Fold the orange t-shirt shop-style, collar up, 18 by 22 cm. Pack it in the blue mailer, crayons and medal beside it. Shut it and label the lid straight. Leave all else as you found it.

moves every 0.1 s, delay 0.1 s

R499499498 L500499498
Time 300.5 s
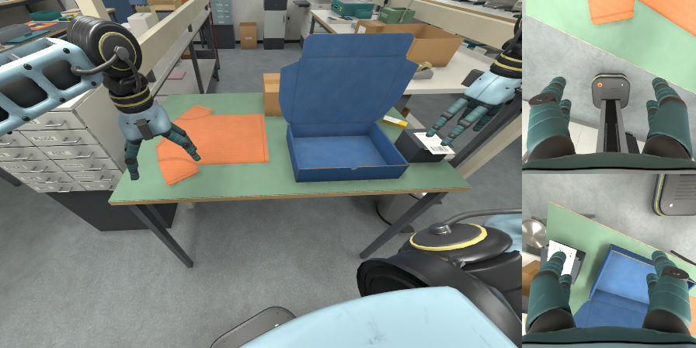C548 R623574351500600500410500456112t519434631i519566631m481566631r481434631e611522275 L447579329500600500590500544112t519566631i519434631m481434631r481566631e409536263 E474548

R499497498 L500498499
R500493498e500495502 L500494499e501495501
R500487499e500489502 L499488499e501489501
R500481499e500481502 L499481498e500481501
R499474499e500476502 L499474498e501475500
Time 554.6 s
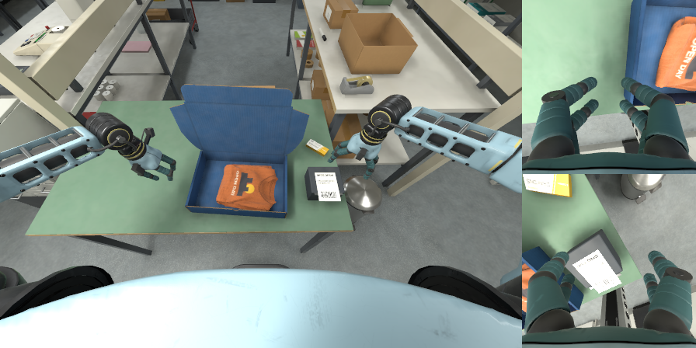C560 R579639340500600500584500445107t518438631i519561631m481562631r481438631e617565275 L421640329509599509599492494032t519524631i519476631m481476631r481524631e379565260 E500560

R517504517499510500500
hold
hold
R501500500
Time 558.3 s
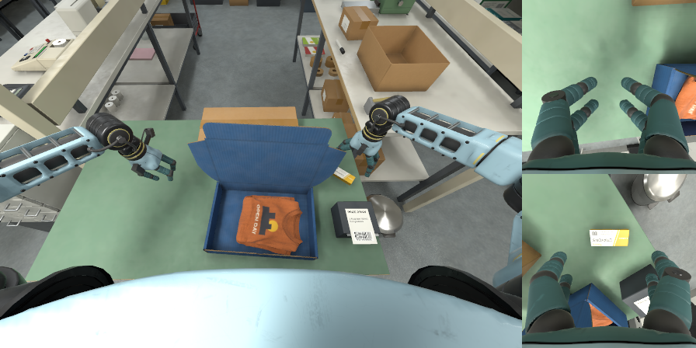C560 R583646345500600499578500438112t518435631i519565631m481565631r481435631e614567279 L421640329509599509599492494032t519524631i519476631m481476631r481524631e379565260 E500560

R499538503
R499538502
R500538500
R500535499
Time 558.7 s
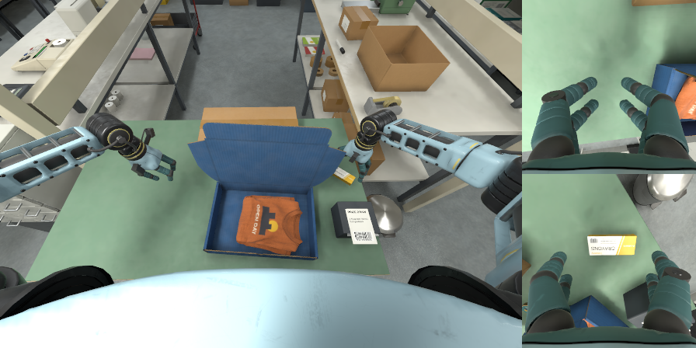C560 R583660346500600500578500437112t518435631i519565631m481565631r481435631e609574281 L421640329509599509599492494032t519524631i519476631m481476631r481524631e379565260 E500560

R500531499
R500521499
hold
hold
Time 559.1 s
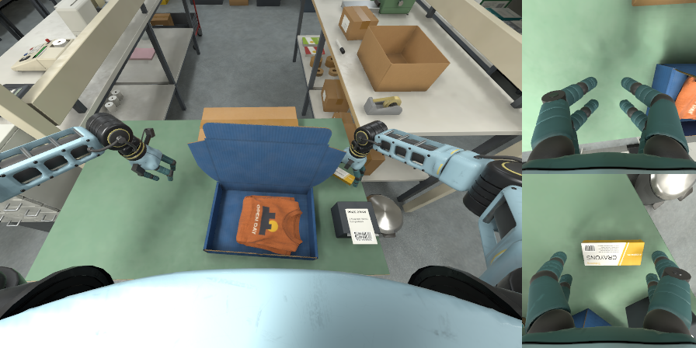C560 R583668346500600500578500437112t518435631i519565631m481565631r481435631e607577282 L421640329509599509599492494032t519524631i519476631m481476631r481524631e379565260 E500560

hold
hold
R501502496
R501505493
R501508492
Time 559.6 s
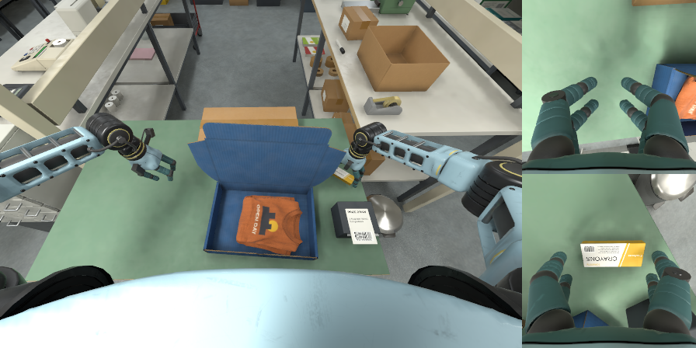C560 R583668346500600500578500437112t518435631i519565631m481565631r481435631e607577282 L421640329509599509599492494032t519524631i519476631m481476631r481524631e379565260 E500560

R501510493
R500511496
R500511498
R500508499
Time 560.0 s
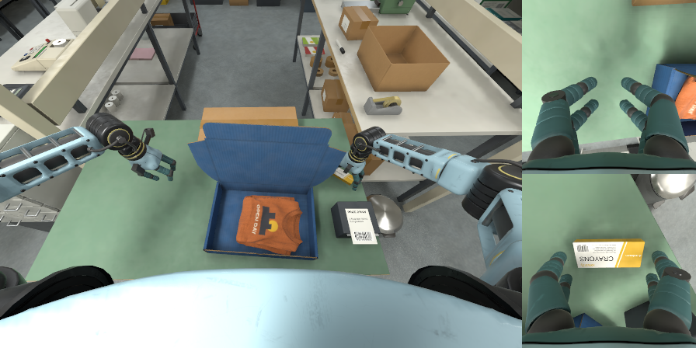C560 R583671344500600500578500437112t518435631i519565631m481565631r481435631e607578282 L421640329509599509599492494032t519524631i519476631m481476631r481524631e379565260 E500560

hold
hold
hold
hold
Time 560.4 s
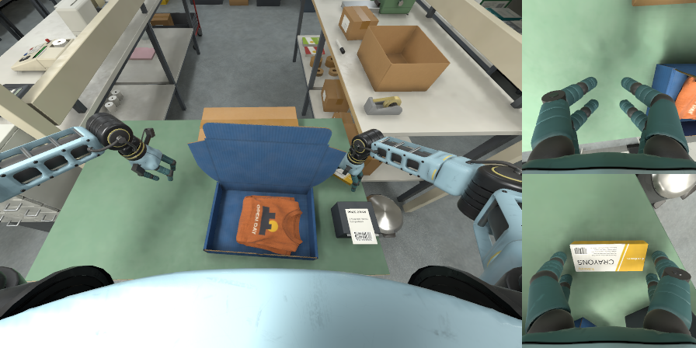C560 R583674344500600500578500437112t518435631i519565631m481565631r481435631e606579282 L421640329509599509599492494032t519524631i519476631m481476631r481524631e379565260 E500560

Rt500512500i500487500m500488500r500512500
Rr500513500
R500500498t500511500i500488500m500489500r500512500
Rt500501500i500499500m500499500r500501500
Rt500503501i500494501m500496501r500505501
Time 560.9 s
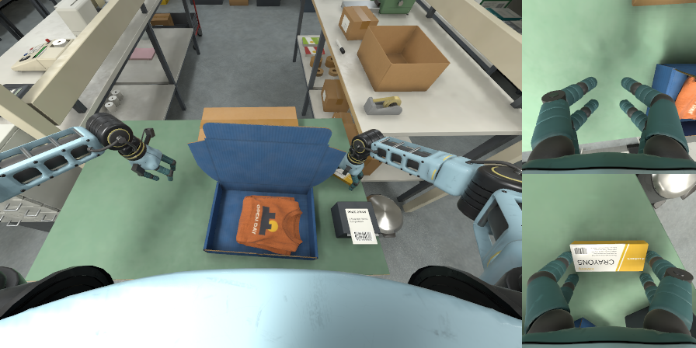C560 R583674344500600500578500437093t518446631i519555631m481554632r481446631e606579282 L421640329509599509599492494032t519524631i519476631m481476631r481524631e379565260 E500560

R500499499t500506501i500490502m500492502r500508502
hold
Rt500507500i500489501m500492500r500508500
Rt500507501r500505500
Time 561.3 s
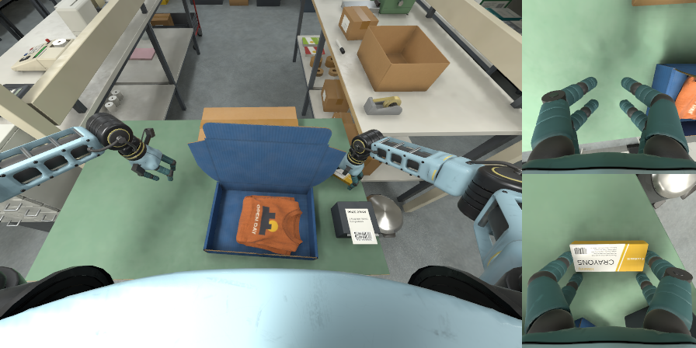C560 R583674344500600500578500437091t518447631i519554632m481547633r481453633e606579282 L421640329509599509599492494032t519524631i519476631m481476631r481524631e379565260 E500560

Ri500489501
Rt500507501
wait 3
R500487499
R500474498
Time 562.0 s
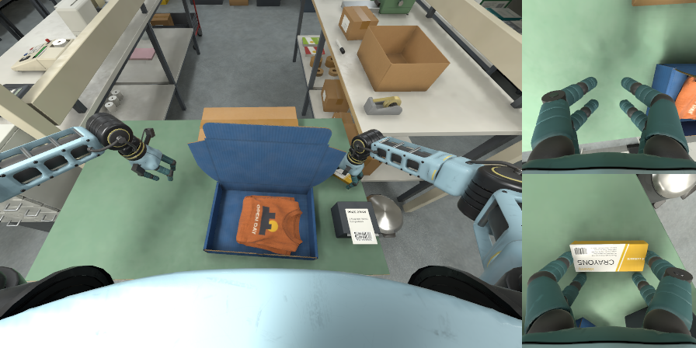C560 R583673344500600500578500437090t518447631i519553631m481544632r481457633e606579282 L421640329509599509599492494032t519524631i519476631m481476631r481524631e379565260 E500560

R502464495
R503460490
R505458485
R507458481
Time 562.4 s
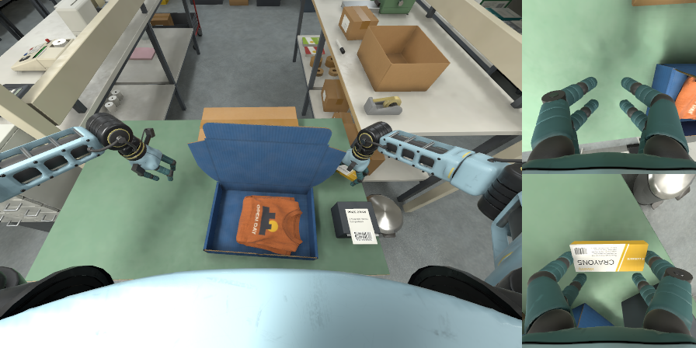C560 R584661342500600501578500437090t518447631i519553631m481544632r481457633e612573278 L421640329509599509599492494032t519524631i519476631m481476631r481524631e379565260 E500560

R507461474
R507464468
R506466461
R504469457
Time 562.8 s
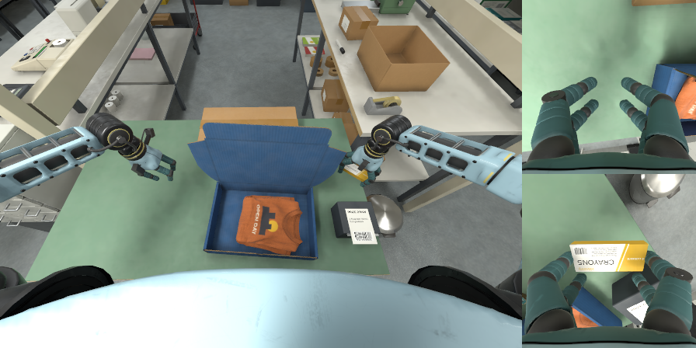C560 R586651335500600501578501437090t518447631i519553631m481544632r481457633e618569272 L421640329509599509599492494032t519524631i519476631m481476631r481524631e379565260 E500560

R498477452499496500500
R490486449499491500500
R484493447499487500500
R478496448499485500500
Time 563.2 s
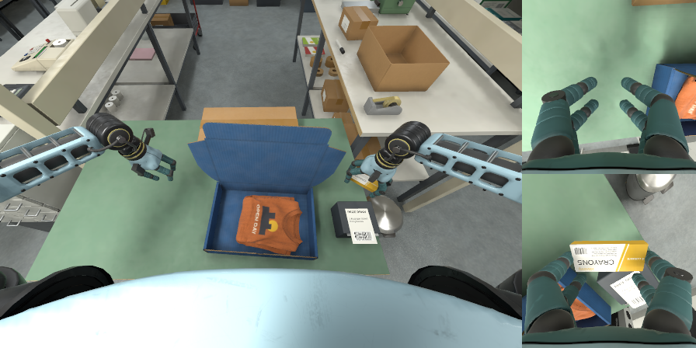C560 R585644320500600501581500441090t518447631i519553631m481544632r481457633e624563261 L421640329509599509599492494032t519524631i519476631m481476631r481524631e379565260 E500560

R469499454499482500500
R459500461499479500500
R452502467499476500500
R449502471499475500500e493510520
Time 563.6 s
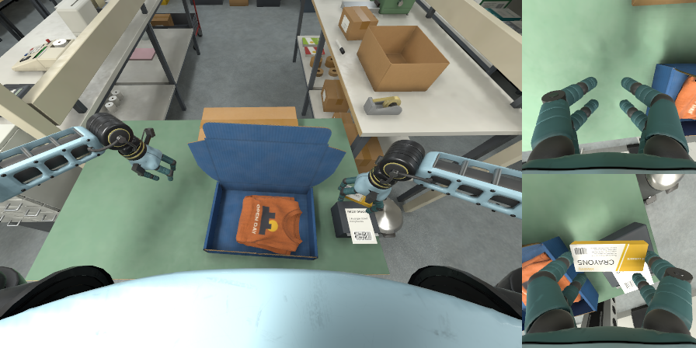C560 R573643305501600501592500462090t518447631i519553631m481544632r481457633e626562257 L421640329509599509599492494032t519524631i519476631m481476631r481524631e379565261 E500560

R449502477499475501500
R450502484500475501500
R451502490500474501500
R451503494500474500500
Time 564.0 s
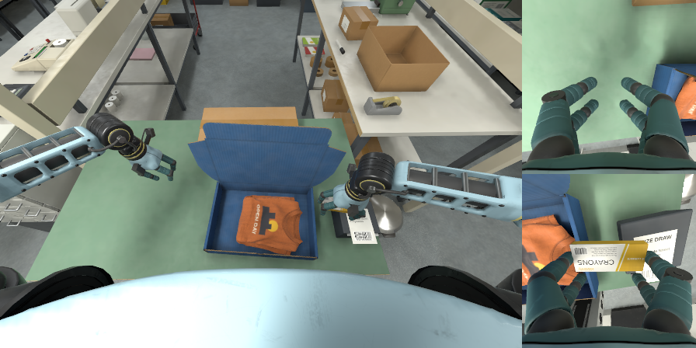C560 R557644299500600500599500489090t518447631i519553631m481544632r481457633e622567266 L421640329509599509599492494032t519524631i519476631m481476631r481524631e379565260 E500560

R451503496500474500500
R451503497500474500500
R451503497500474501500
R451502497500474501500
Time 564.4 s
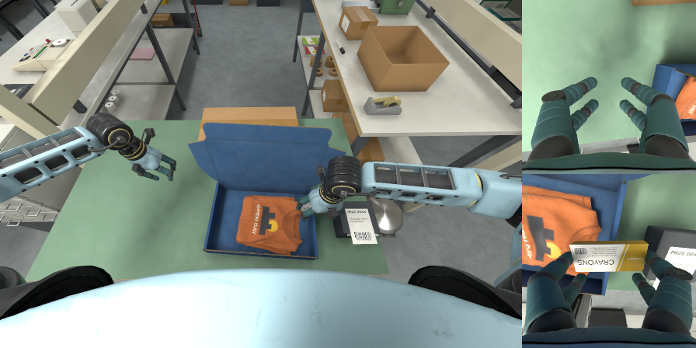C560 R541646298501600500598499518090t519447631i519553631m481544632r481457633e613574278 L421640329509599509599492494032t519524631i519476631m481476631r481524631e379565260 E500560

R452502498500474501500e462511535
R453502499500474501500
R454503502500475500500
R456503504500475500500
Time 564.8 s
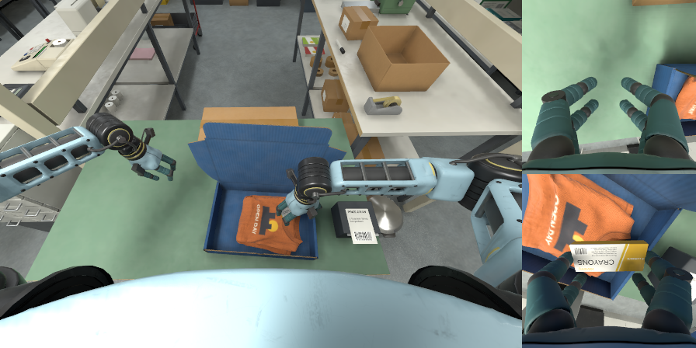C560 R528646298500600500591500542090t518447631i519553631m481544632r481457633e603576286 L421640329509599509599492494032t519524631i519476631m481476631r481524631e379565260 E500560

R457503505500475501500
R458503505500475501500
R459503505501476501500
R459503506501476501500
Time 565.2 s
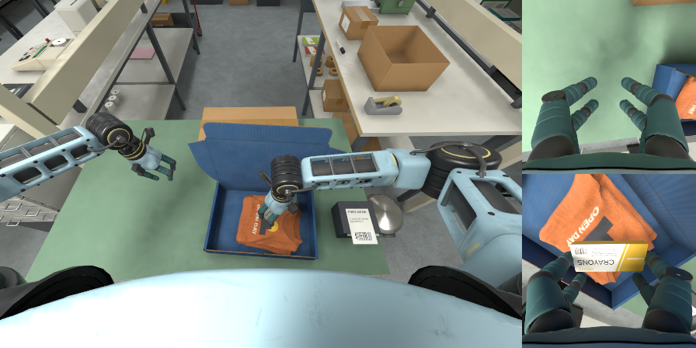C560 R512648300501600499574500568090t518447631i519553631m481544632r481457633e587579296 L421640329509599509599492494032t519524631i519476631m481476631r481524631e380565260 E500560

R460502506501477501500
R461502506500477501500
R462502505500478501500
R463503505500478501500
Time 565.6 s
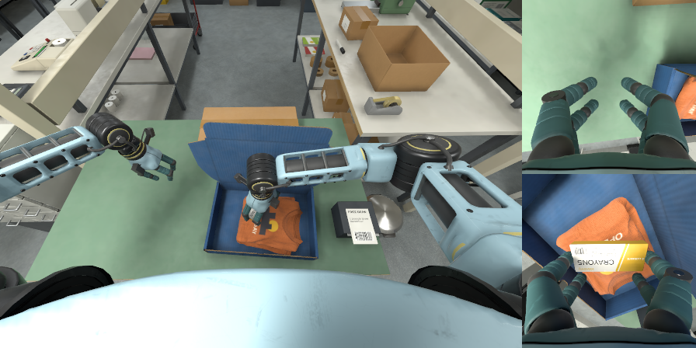C560 R499649302500600500554500584090t518447631i519553631m481544632r481457633e574579300 L421640329509599509599492494032t519524631i519476631m481476631r481524631e380565260 E500560

R464504506501479501500
R465505507501479501500
R466506509501480501500
R467508510501481501500
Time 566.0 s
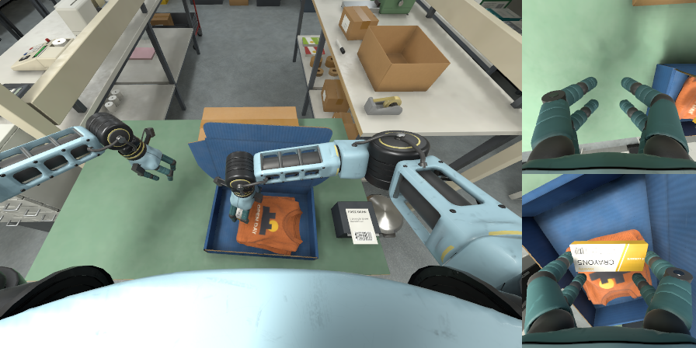C560 R488650305500600500533500594090t518447631i519553631m481544632r481457633e562579301 L422640329509599509599492494032t519524631i519476631m481476631r481524631e380565260 E500560

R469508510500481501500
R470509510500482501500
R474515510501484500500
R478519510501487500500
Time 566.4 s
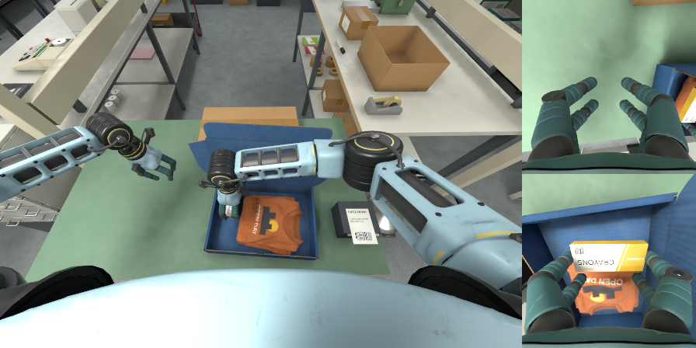C560 R478654308500600499513501599090t519447631i519553631m481544632r481457633e552580300 L422640329509599509599492494032t519524631i519476631m481476631r481524631e380565260 E500560

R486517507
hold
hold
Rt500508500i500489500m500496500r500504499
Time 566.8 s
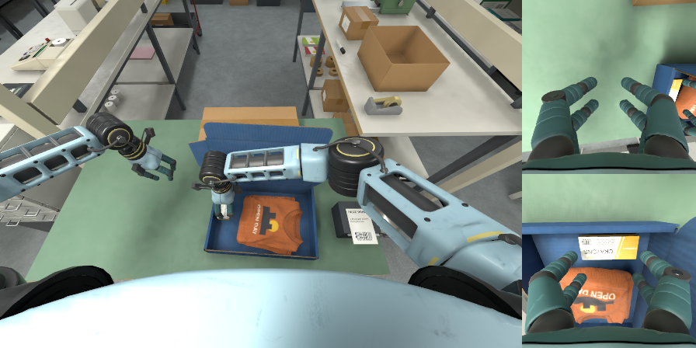C560 R474658310501600500506500600076t519453632i519545632m481544632r481457633e547581298 L422640329509599509599492494032t519524631i519476631m481476631r481524631e380565260 E500560

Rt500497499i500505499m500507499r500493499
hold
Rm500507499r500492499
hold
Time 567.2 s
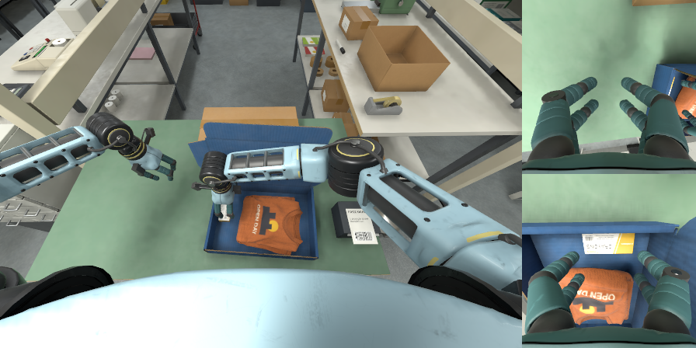C560 R474658311500600500506500600082t519451631i519549632m481549632r481452632e546581298 L422640329509599509599492494032t519524631i519476631m481476631r481524631e380565260 E500560

Rt500497500i500504499m500504499r500496499
R508498497t500485500i500515500m500515500r500485500
R518496493499500500500t500484500i500516500m500516500r500484500
R528493490498500500500
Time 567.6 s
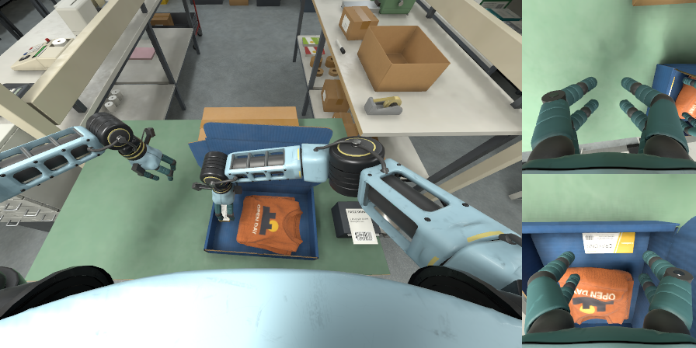C560 R475658310500600500506500600099t518442632i519557632m481557632r481443632e547581298 L422640329509599509599492494032t519524631i519476631m481476631r481524631e380565260 E500560

R534492488497500500500
R539493488496500500500
R543497489495501500500
R546500489495501500500
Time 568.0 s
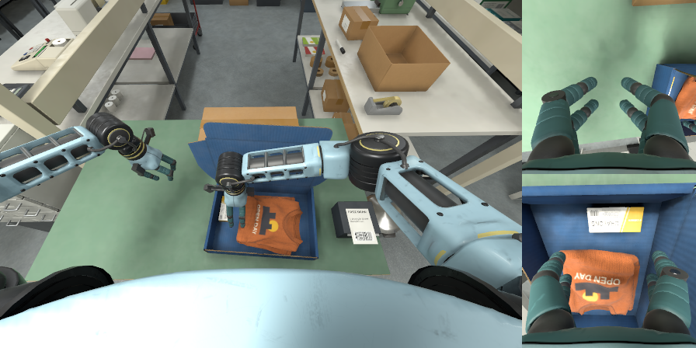C560 R487656306500600497507503600112t518434631i519566631m481566631r481434631e561580301 L422640329509599509599492494032t519524631i519476631m481476631r481524631e380565260 E500560

R548503490495501500500
R549504491494500499500
R550504491494500499500
R549504491494500499500
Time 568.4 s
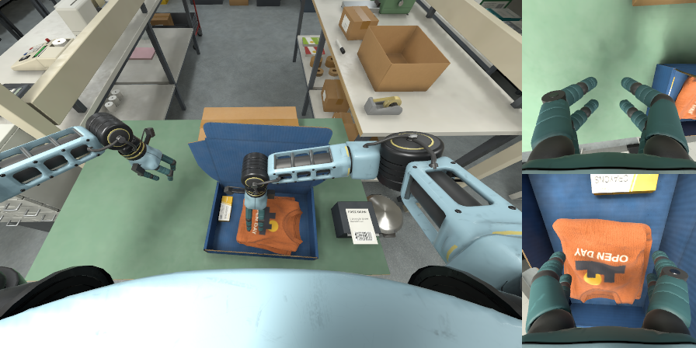C560 R500657304500600492507508599112t518434631i519566631m481566631r481434631e571579300 L422640329509599509599492494032t519524631i519476631m481476631r481524631e380565260 E500560

R548504491494501500500
R546504491495501500500
R544504492495501500500
R541504492495500499500
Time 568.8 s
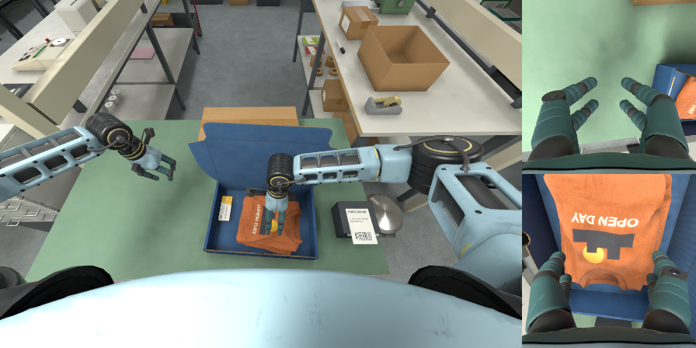C560 R517658301499599485508515599112t518434631i519566631m481566631r481434631e588577296 L421640329509599509599492494032t519524631i519476631m481476631r481524631e380565260 E500560

R538504493495500499500
R528503495
R517501496
hold
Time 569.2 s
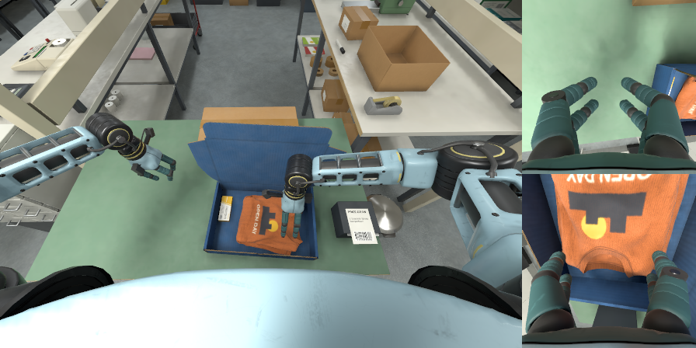C560 R526659299500598481508519598112t518434631i519566631m481566631r481434631e595576292 L421640329509599509599492494032t519524631i519476631m481476631r481524631e379565260 E500560

hold
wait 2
Rt500498499i500503499m500503499r500497499
Rt500489494i500511494m500511494r500489494
Rt500479488i500521488m500521488r500479488
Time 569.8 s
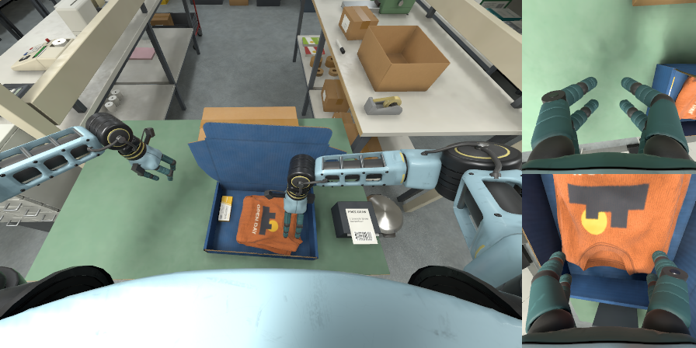C560 R527659299500598481508519598112t518433631i519567631m481567631r481433631e595576292 L421640329509599509599492494032t519524631i519476631m481476631r481524631e380565260 E500560

Rt500476484i500524484m500525484r500475484
Rt500482487i500519486m500520486r500480486
hold
hold
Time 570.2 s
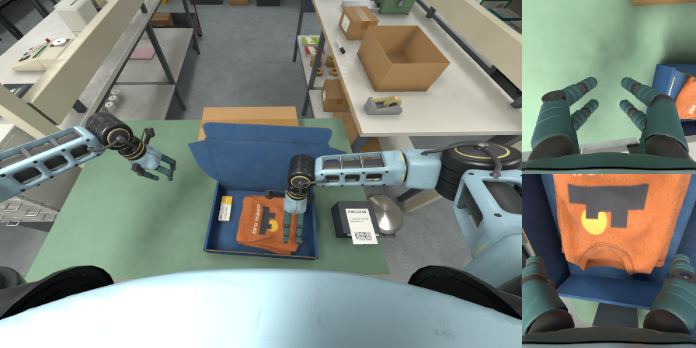C560 R527659299500598481508519598112t518408615i519591616m481591616r481409616e595576292 L421640329509599509599492494032t519524631i519476631m481476631r481524631e380565260 E500560

hold
R500507501
R498514502500499501500i500501499
R497519503
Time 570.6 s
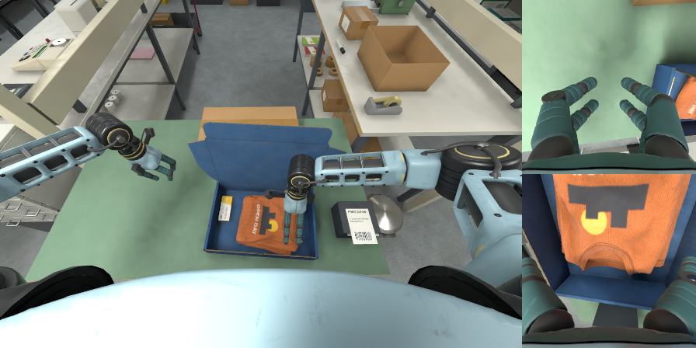C560 R527660300500598481508519598112t518406613i519594613m481594613r481406613e595577292 L421640329509599509599492494032t519524631i519476631m481476631r481524631e379565260 E500560

R497521503
R498522503
R500521503
R501515501
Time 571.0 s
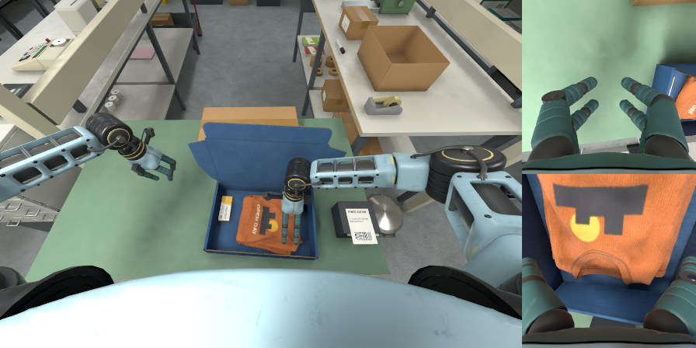C560 R526666301500598481507519598112t518406613i519594613m481594613r481406613e592579292 L421640329509599509599492494032t519524631i519476631m481476631r481524631e380565260 E500560

hold
hold
hold
hold
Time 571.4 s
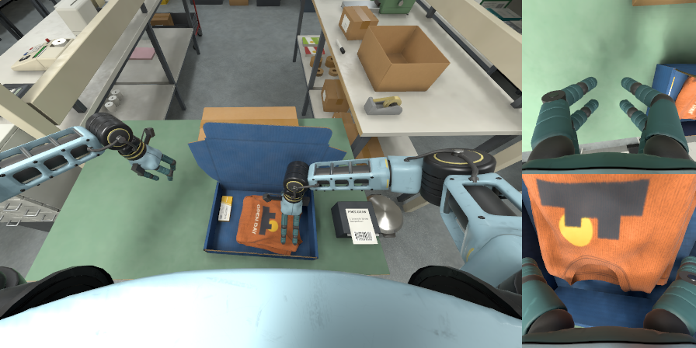C560 R526670301500598481507519598112t518406613i519594613m481594613r481406613e591581292 L421640329509599509599492494032t519524631i519476631m481476631r481524631e379565260 E500560

R501500500
R501502500500499500500
R500504500
R500505499
R500505499
R501505499m500500499
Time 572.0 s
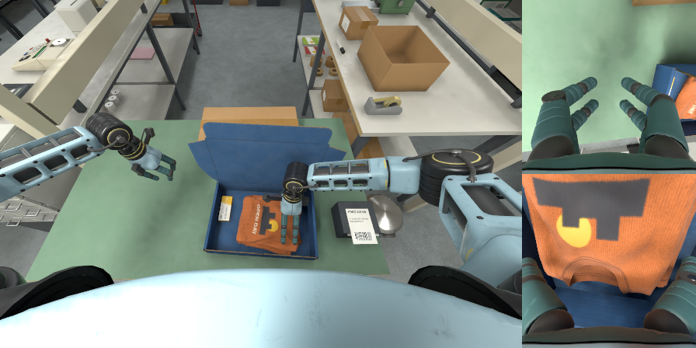C560 R526671301500598481506519598112t518406613i519594613m481594613r481406613e591582292 L421640329509599509599492494032t519524631i519476631m481476631r481524631e379565260 E500560

R501505499501499500500
R501504499
hold
hold
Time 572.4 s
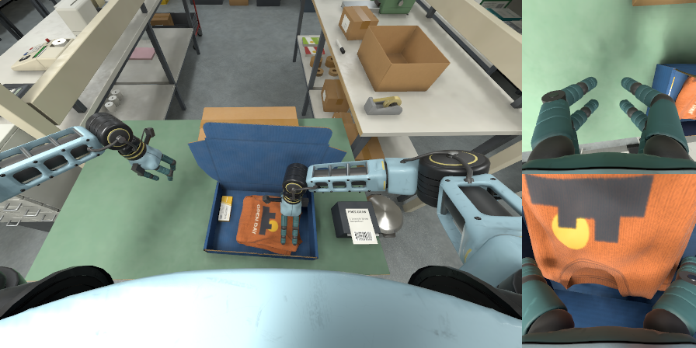C560 R526673301500598481506519598112t518406613i519594613m481594613r481406613e590582292 L421640329509599509599492494032t519524631i519476631m481476631r481524631e380565260 E500560

Rm500500499
hold
hold
R500500498500501500500
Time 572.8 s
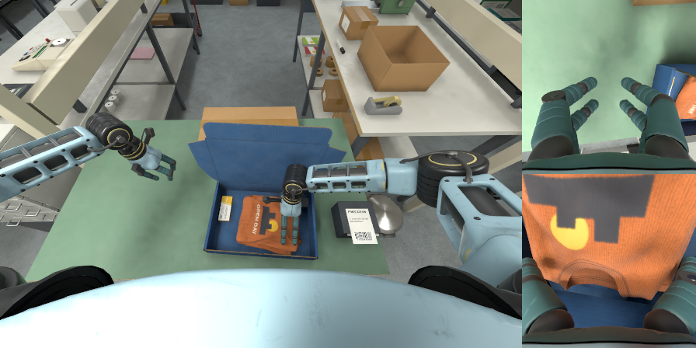C560 R526673301500598481506519598112t518406613i519594613m481594613r481406613e590582292 L421640329509599509599492494032t519524631i519476631m481476631r481524631e380565260 E500560

R499500496500502500500
R498499494m500504497
R498499493500503500500
R498499492500503500500
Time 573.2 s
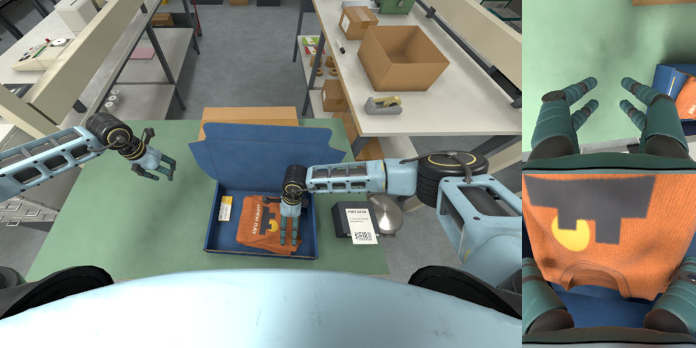C560 R525673300500598481507519598112t518406613i519594613m481593614r481406613e590583292 L421640329509599509599492494032t519524631i519476631m481476631r481524631e379565260 E500560

R497500492500503500500
R497500492500503500500
R497500492500503499500
R498499493499503499500
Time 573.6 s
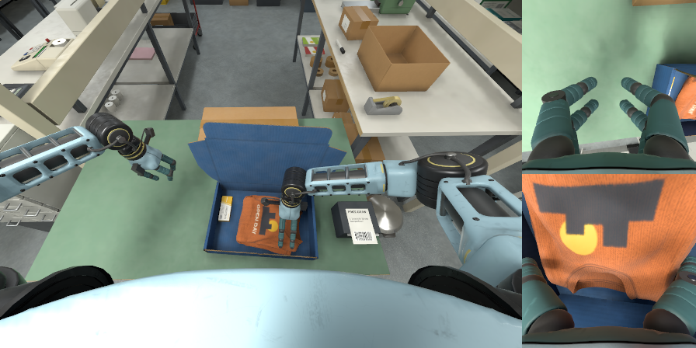C560 R524673299500598481510519598112t518406613i519594613m481595612r481406613e590583292 L421640329509599509599492494032t519524631i519476631m481476631r481524631e379565260 E500560

R498499493499503500500
hold
R500500497500501500500
hold
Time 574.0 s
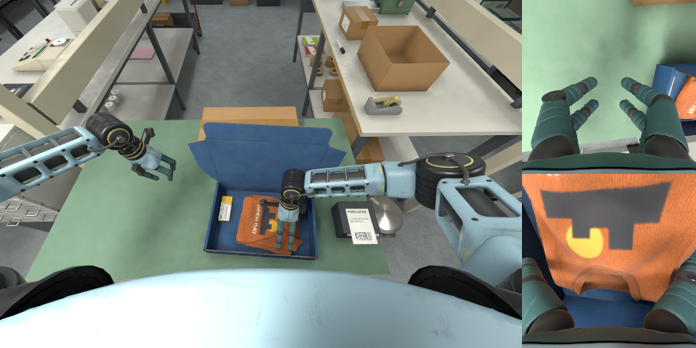C560 R523673297500598481514519597112t518406613i519594613m481595612r481406613e590584292 L421640329509599509599492494032t519524631i519476631m481476631r481524631e380565260 E500560

hold
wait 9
R503499503500498501500
R505498508500495501500
R505496511500494501500
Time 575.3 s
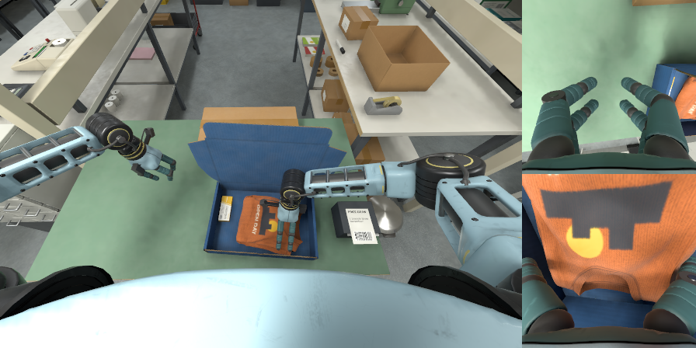C560 R524673297500598481513519597112t518406613i519594613m481595612r481406613e590584292 L421640329509599509599492494032t519524631i519476631m481476631r481524631e380565260 E500560

R503494511500494501500
R497493509
R491492507
R484494504
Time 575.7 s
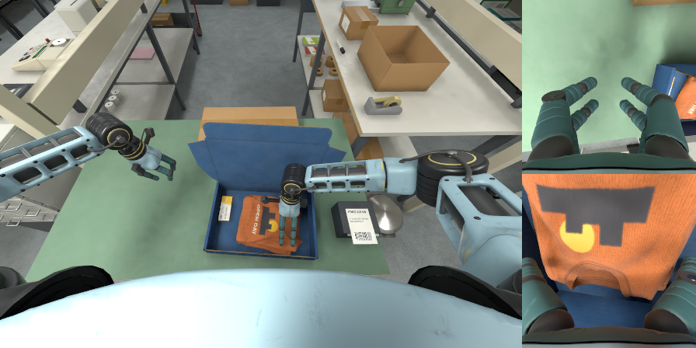C560 R523671301500598480507520598112t518406613i519594613m481595612r481406613e589582293 L421640329509599509599492494032t519524631i519476631m481476631r481524631e379565260 E500560

R480496502
R478498501
R477499500
R476499500
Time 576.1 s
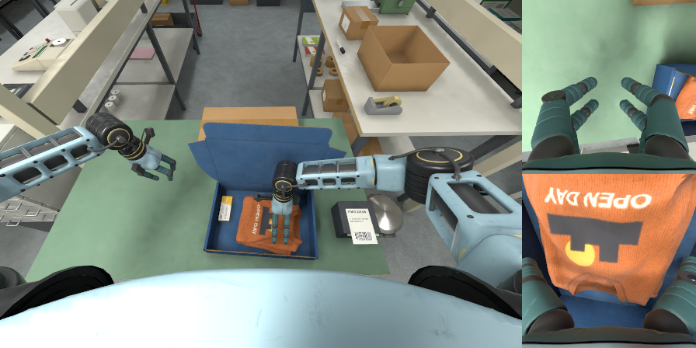C560 R517670302500598480507520598112t518406613i519594613m481595612r481406613e584583295 L421640329509599509599492494032t519524631i519476631m481476631r481524631e380565260 E500560

R476499500
R477498500
R478499500
R480501501
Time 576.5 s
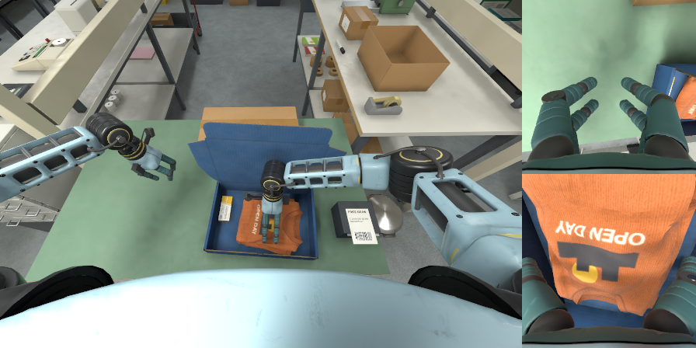C560 R509670302500598480507520598112t518406613i519594613m481595613r481406613e577584296 L421640329509599509599492494032t519524631i519476631m481476631r481524631e380565260 E500560

R482504500
R486507500
R491510500
R496508499
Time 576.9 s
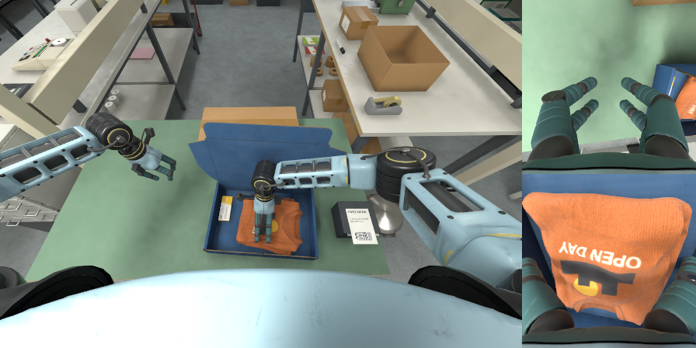C560 R504672302500598480507520598112t518406613i519594613m481595613r481406613e572586296 L422640329509599509599492494032t519524631i519476631m481476631r481524631e380565260 E500560

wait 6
R501499500
hold
hold
hold
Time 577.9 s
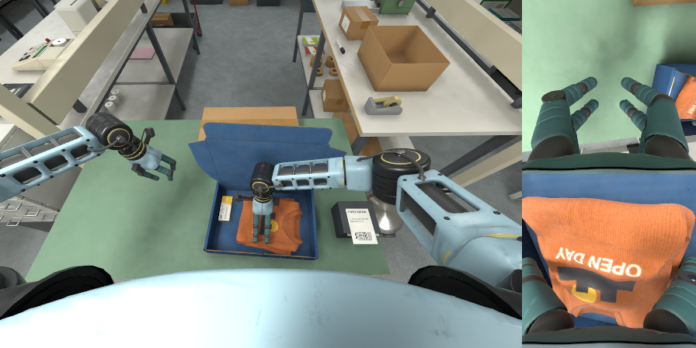C560 R503673302500598481507519598112t518406613i519594613m481595613r481406613e571587296 L422640329509599509599492494032t519524631i519476631m481476631r481524631e380565260 E500560

R500500498
R499500496501501500500
R499500494501502500500
R498500493
R498499493500503500500
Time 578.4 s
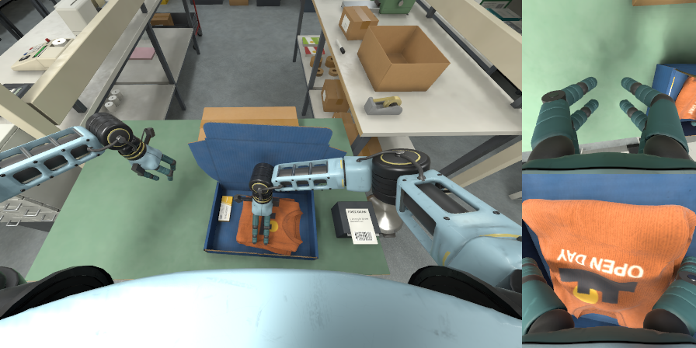C560 R503673301500598481508519598112t518406613i519594613m481595613r481406613e571587296 L422640329509599509599492494032t519524631i519476631m481476631r481524631e380565260 E500560

R498499493
R498499494500503500500
R498500494
hold
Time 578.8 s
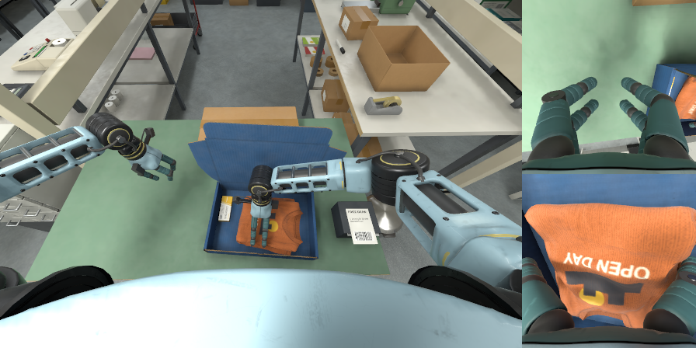C560 R502673300500598481510519598112t518406613i519594613m481595612r481406613e571587296 L421640329509599509599492494032t519524631i519476631m481476631r481524631e380565260 E500560

R500500497500501500500
hold
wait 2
R504498504500497500500
R506496509500495500500
